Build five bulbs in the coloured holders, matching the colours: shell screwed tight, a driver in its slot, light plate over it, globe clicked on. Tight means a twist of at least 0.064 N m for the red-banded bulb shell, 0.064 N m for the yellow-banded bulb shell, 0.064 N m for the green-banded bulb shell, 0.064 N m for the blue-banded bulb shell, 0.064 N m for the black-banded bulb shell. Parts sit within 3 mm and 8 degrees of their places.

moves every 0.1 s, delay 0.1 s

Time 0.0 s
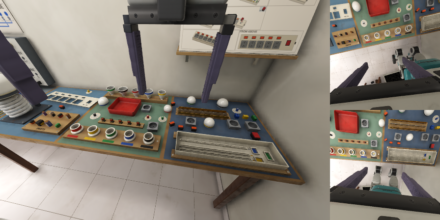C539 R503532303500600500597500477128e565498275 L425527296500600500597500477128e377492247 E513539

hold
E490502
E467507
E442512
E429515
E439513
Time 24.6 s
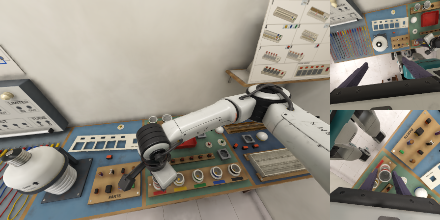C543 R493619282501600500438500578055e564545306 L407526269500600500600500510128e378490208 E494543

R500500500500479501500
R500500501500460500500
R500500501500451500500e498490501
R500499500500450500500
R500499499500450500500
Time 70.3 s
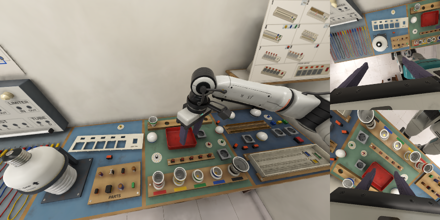C543 R526603319500600499427500431068e597546297 L407526269500600500600500510128e378490208 E494543

R510501529501449501500
R510501529500449500500
R511501529500449500500
R511502530501449500500
R511503531501449500500
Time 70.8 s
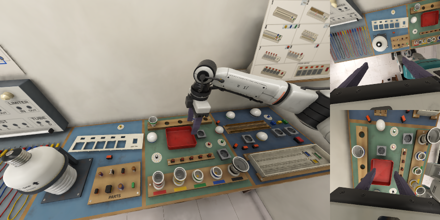C543 R533604337500600499526499403068e596544298 L407526269500600500600500510128e378490208 E494543

R511504531501449500500
R512505532501449500500
R513507535501450500500
R514511538501454500500
R514515537501461499500
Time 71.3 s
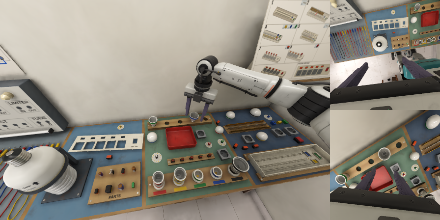C543 R539607353500600500591500458068e591543300 L407526269500600500600500510128e378490208 E494543

R510516528501477499500
R505515516501492500500
R502510507
hold
hold
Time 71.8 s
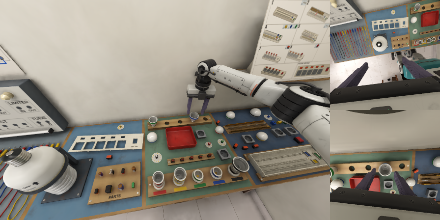C543 R543614366500600500600500494068e584545302 L407526269500600500600500510128e378490208 E494543

hold
hold
R500506501
R499512502
R499519501
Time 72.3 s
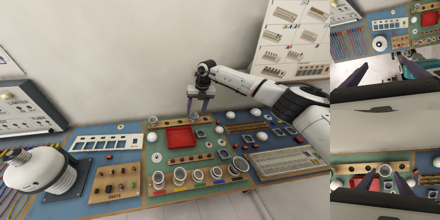C543 R543616366500600500600500494068e583546303 L407526269500600500600500510128e378490208 E494543

R500522500
R500517500
R500510500
R500505500500500500500
R500503500
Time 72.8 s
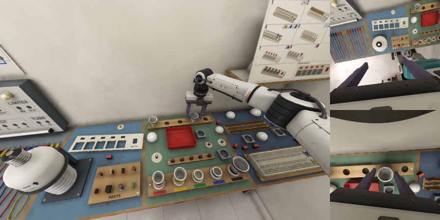C543 R543624366500600500600500494068e582549302 L407526269500600500600500510128e378490208 E494543

hold
hold
R500500500500500500477
hold
hold
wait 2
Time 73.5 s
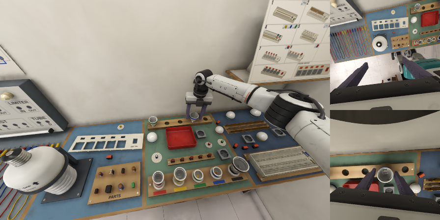C543 R543625366500600500600500494052e582550302 L407526269500600500600500510128e378490208 E494543

hold
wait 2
R500492500500500500490
R500483500
R500474499
R500469495
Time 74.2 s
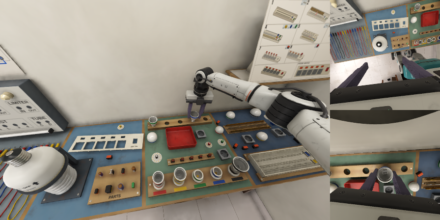C543 R543621366500600500600500494052e583548302 L407526269500600500600500510128e378490208 E494543

R502467482
R505469466
R508476452
R509483444
R509490441
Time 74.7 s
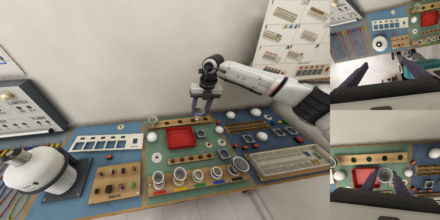C543 R545604350500600502600500494052e601541295 L407526269500600500600500510128e378490208 E494543

R509495440
R509499439e529497476
R509502439e528498474
R508505439e525499474
R508508440498500500500
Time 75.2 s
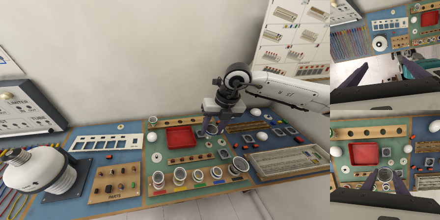C543 R550602317500600502600500494052e618540280 L407526269500600500600500510128e378490208 E494543

R508512444
R508516450
R505517465
R502515482
R500509493
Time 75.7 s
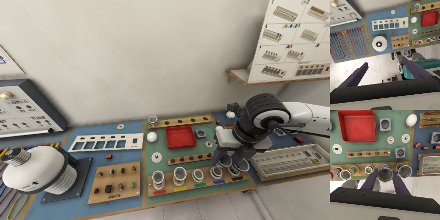C543 R554609292500600501600500494052e626542270 L407525269500600500600500510128e378490208 E494543

hold
hold
hold
hold
R501507500
R501514501
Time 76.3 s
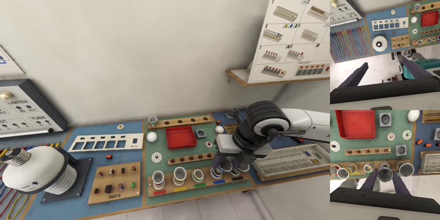C543 R554611291500600500600500494052e626543269 L407525269500600500600500510128e378490208 E494543

R501515501
R500513500
R500509500
R500505500500503500500
R500502500500521500500
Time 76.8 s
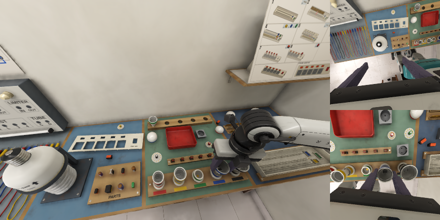C543 R554617291500600500600500494052e626545269 L407525269500600500600500510128e378490208 E494543

R500502500500541500500
R500502500500549500500
R501502500500550500500e500500499
R501502500500550500500
R501502500500550500500
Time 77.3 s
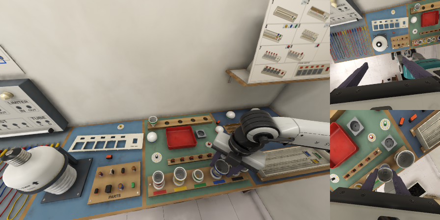C543 R554618291500600500566500425052e626546269 L407526269500600500600500510128e378490208 E494543

R501502500500551500500
R501502500500551500500
R501502499500550500500
R501502499500550500500e501499499
R501502499500551500500
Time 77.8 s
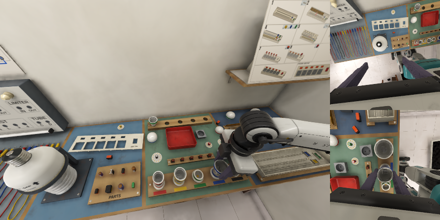C543 R554618291500600500485500401052e626548269 L407526269500600500600500510128e378490208 E494543

R501502499500551500500
R501502499500550500500
R501502498500550500500
R501502498500551500500
R501502498500551500500
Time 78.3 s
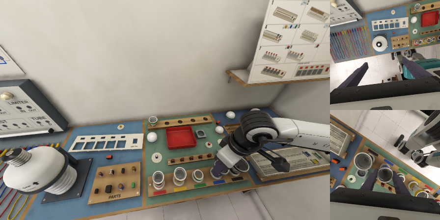C543 R554618291500600500407500464052e626549268 L407526269500600500600500510128e378490208 E494543

R501502498500550500500e500501499
R500502498500550500500
R500502498500551500500
R500503498500550500500
R500503498500550500500
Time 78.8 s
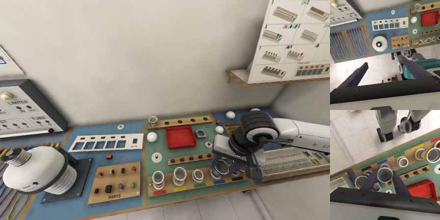C543 R554618291500600500412500548052e626550268 L407526269500600500600500510128e378490208 E494543

R500502498500550500500e499501500
R500502498500550500500
R499502499500547500500
R499502499500529500500
R499502499500510500500
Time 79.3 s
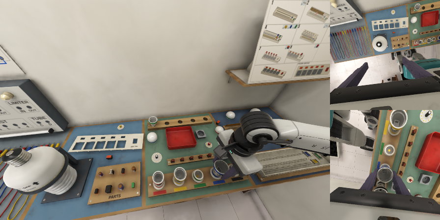C543 R554619291500600500487500599052e626551267 L407526269500600500600500510128e378490208 E494543

hold
hold
R499502499500500500514
hold
hold
hold
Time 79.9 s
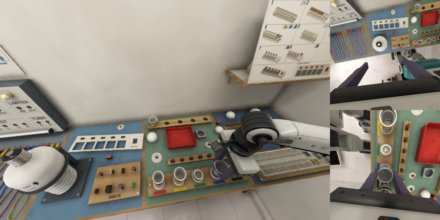C543 R554619291500600500496500600066e625551267 L407526269500600500600500510128e378490208 E494543

hold
hold
R500500500500497500500
R500500500500478500500
R500500500500458500500
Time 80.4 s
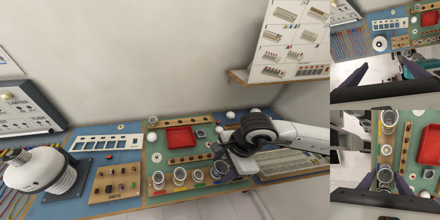C543 R554619291500600500489500599066e625552267 L407526269500600500600500510128e378490208 E494543

R500500500500450500500
R500500500500449500500e501495501
R500500500500449500500
R500499500500449500500
R501499500500449500500
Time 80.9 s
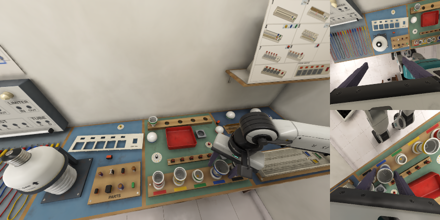C543 R554619291500600500412500548066e626550268 L407526269500600500600500510128e378490208 E494543

R501500500500449500500
R500500500500448500500
R500500500500448500500e500496501
R500500500500449500500
R500500500500449500500
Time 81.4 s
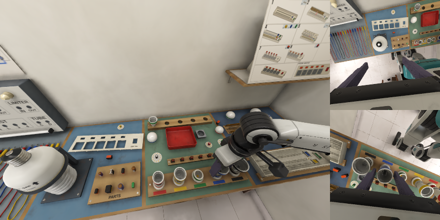C543 R554619291500600500412500453066e626549268 L407526269500600500600500510128e378490208 E494543

R500500500500449500500
R500500500500449500500
R500500500500449500500e500495501
R500500500500448500500
R500499500500448500500
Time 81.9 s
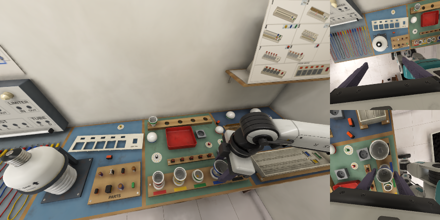C543 R554619291500600500501500400066e626547268 L407526269500600500600500510128e378490208 E494543

R500499500499449500500
R500500500499449500500
R500500500500449500500
R500500500500449500500
R500500500500449500500e501495501
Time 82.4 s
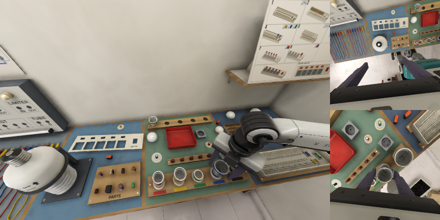C543 R554619291500600500584500446066e626547269 L407526269500600500600500510128e378490208 E494543

R500500500500448500500
R500500501500448500500
R500500500500449500500
R500499500500453500500
R500500500500471500500
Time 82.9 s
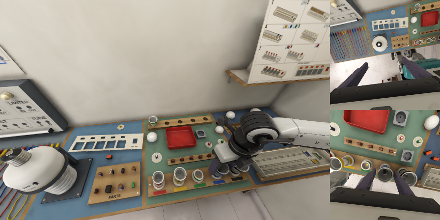C543 R554619291500600500595500530066e626545269 L407526269500600500600500510128e378490208 E494543

R500500500500490500500
hold
R500500500500500500485
hold
hold
hold
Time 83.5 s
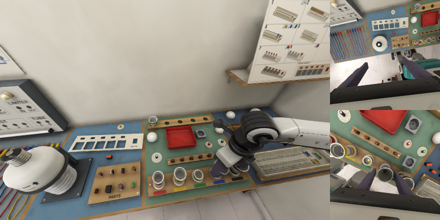C543 R554619291500600500588500547056e626545269 L407526269500600500600500510128e378490208 E494543

R500500500500500500497
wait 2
R500500500500523500500
R500500500500545500500
R500500500500551500500e500498500
R500500500500551499500
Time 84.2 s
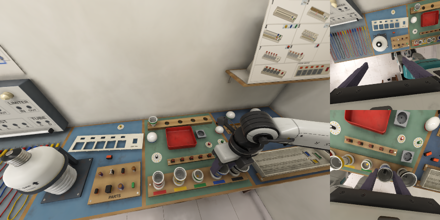C543 R554619291500600500600500505053e626545269 L407526269500600500600500510128e378490208 E494543

R500500500500552499500
R501500500500552500500
R501500500500552500500
R501500500500552500500
R501500500500552500500
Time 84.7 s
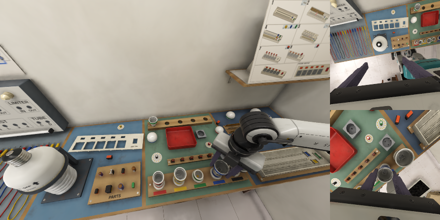C543 R554619291500600500558500419053e626547269 L407526269500600500600500510128e378490208 E494543

R501500500500552500500
R501500499500552499500e500500501
R501500499500552499500
R501500499500551500500
R501500499500551500500
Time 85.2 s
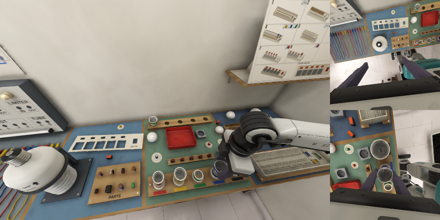C543 R554619291500600500472500404053e626548269 L407526269500600500600500510128e378490208 E494543

R501500499500552500500
R501500498500552500500
R501500498500552500500e499499500
R501500498500552500500
R500500498499551500500
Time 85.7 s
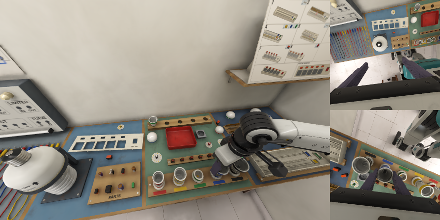C543 R554619291500600501402500481053e626549268 L407526269500600500600500510128e378490208 E494543

R500500498499551500500
R500500498500552500500
R500500498500552500500
R500500498500551500500
R500500498500551500500e500500500
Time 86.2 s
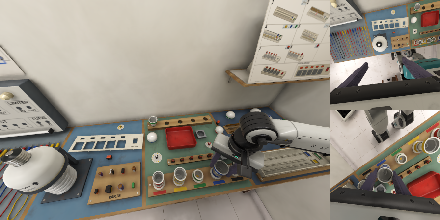C543 R554619291500600500431500572053e625551267 L407526269500600500600500510128e378490208 E494543

R500500499500552500500
R500500499500549501513
R500500499500530501500
R500500499499511500500
hold
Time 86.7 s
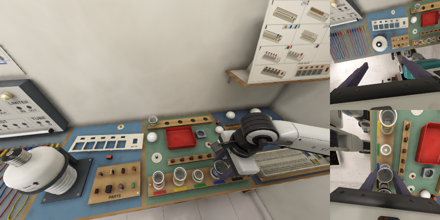C543 R554619291500600501499499600053e626552267 L407526269500600500600500510128e377490208 E494543

hold
hold
hold
hold
hold
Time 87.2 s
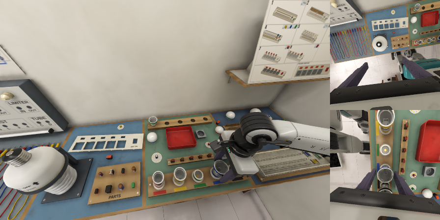C543 R554619291500600500500500600066e626552267 L407526269500600500600500510128e378490208 E494543

hold
R500491500
R499481501
R496475504500497500500
R492474507500492500500
R485479514500478500500
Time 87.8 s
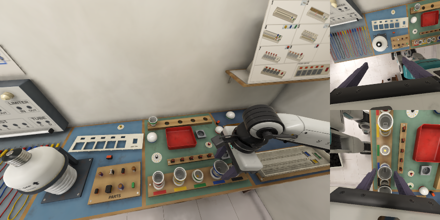C543 R553611292500600500496500600066e624549271 L407526269500600500600500510128e377490208 E494543

R478486521500463500500e477500530
R475491523500454500500e474498531
R475493523500450500500
R476495522500449500500
R477497522501449500500
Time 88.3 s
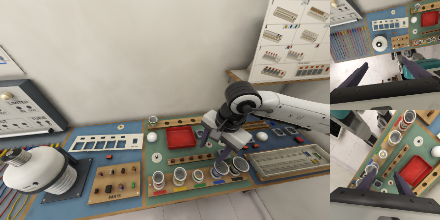C543 R542604302500600499434501575066e614549284 L407526269500600500600500510128e378490208 E494543

R477498522501449500500
R477498521500449501500
R477498521500449501500
R477499521501448501500
R477500521501448501500
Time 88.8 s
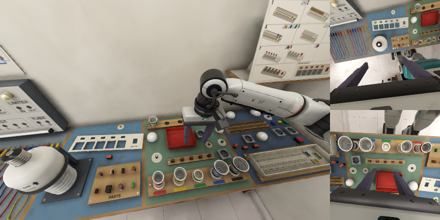C543 R528603315500600499403500477066e597549296 L407526269500600500600500510128e378490208 E494543

R477500522501449500500
R477500522501449500500
R477500522500449501500
R476501522500449501500
R476502522501448501500
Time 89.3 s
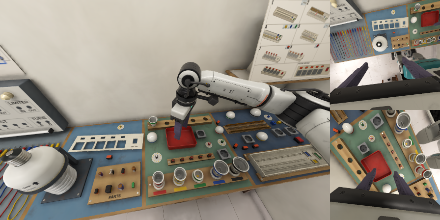C543 R516603326501600499457499410066e586547302 L407526269500600500600500510128e378490208 E494543

R476502522501448501500
R476503522501449500500
R475503523501449500500
R474504524501448501500
R473505525500448501500
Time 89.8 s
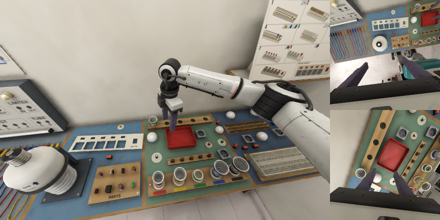C543 R501605340501600499560499420066e566543306 L407526269500600500600500510128e378490208 E494543

R472507526501450500500
R472509526501458500500
R473512525501466500500
R477514522501475501500
R483515515501487501500
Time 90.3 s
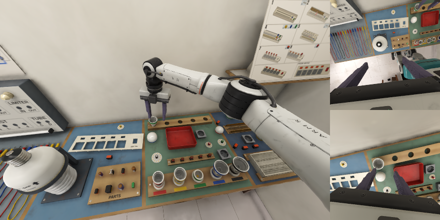C543 R486610354501600499599499488066e540542304 L407526269500600500600500510128e378490208 E494543

R490514509
R496508505
hold
hold
hold
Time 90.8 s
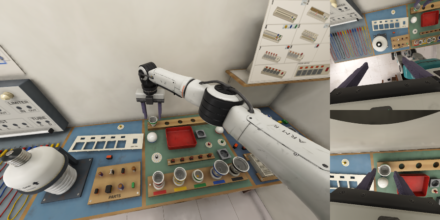C543 R483614357500600500600500494066e533543302 L407526269500600500600500510128e378490208 E494543

hold
R499506500
R498512501
R498519501
R500523500
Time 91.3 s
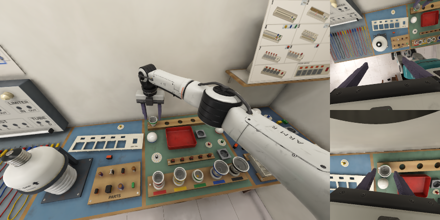C543 R482618358500600500600500494066e530545301 L407526269500600500600500510128e378490208 E494543

R500518500
R500510501
R500505500
R499503500
hold
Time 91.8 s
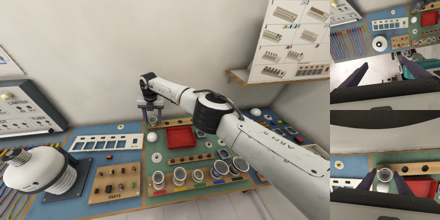C543 R482625358500600500600500494066e529548299 L407526269500600500600500510128e378490208 E494543

hold
hold
R501500500500500500475
hold
R500500500
